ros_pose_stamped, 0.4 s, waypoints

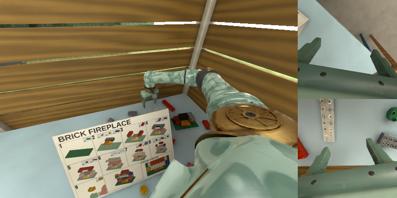R 499 -455 823, 1 1 -100, 29 96 1, 80. L 351 290 1009, 0 0 -100, 0 100 0, 110. Base. Head -48 40. Camera 155 -63 1309, 51 -57 -64, -74 -67 0
right_pose: {position: {x: 0.4988, y: -0.4548, z: 0.8232}, orientation: {x: 0.148, y: 0.989, z: 0.004, w: 0.002}}
right_gripper: {position: 0.0797}
left_pose: {position: {x: 0.3509, y: 0.2902, z: 1.0095}, orientation: {x: -0.002, y: 1.000, z: 0.002, w: 0.002}}
left_gripper: {position: 0.1100}
base: {forward: 0.0000, left: 0.0000, turn_left: 0.000}
head: {pan: -0.839, tilt: 0.699}

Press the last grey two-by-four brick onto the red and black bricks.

right_pose: {position: {x: 0.5687, y: -0.3613, z: 0.8106}, orientation: {x: 0.372, y: 0.928, z: 0.003, w: -0.001}}
left_pose: {position: {x: 0.3509, y: 0.2904, z: 1.0095}, orientation: {x: -0.002, y: 1.000, z: 0.001, w: 0.002}}
